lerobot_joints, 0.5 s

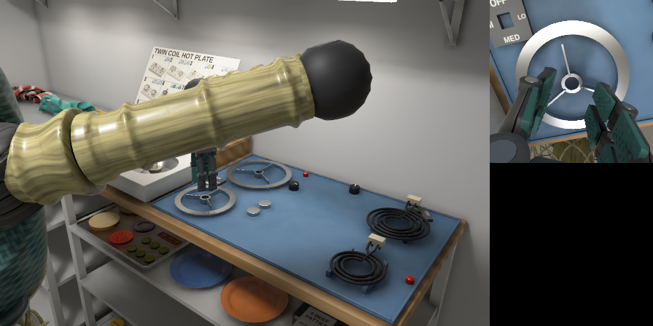R joints 114 48 63 128 -82 -74 104, 574 -153 938, 0 0 -100, -49 -87 0, 46. Torso joints 615. Base. Camera -147 -884 1444, 71 58 -41, 63 -77 0
{"j1.pos": 114.4, "j2.pos": 48.1, "j3.pos": 62.6, "j4.pos": 127.6, "j5.pos": -82.3, "j6.pos": -73.6, "j7.pos": 104.0, "grip.pos": 41, "t1.pos": 614.8, "forward.pos": 0.0, "left.pos": 0.0, "turn_left.pos": 0.0}

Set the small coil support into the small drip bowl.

{"j1.pos": 113.5, "j2.pos": 48.1, "j3.pos": 62.2, "j4.pos": 127.6, "j5.pos": -83.4, "j6.pos": -73.1, "j7.pos": 104.3, "grip.pos": 41, "t1.pos": 614.8, "forward.pos": 0.0, "left.pos": 0.0, "turn_left.pos": 0.0}
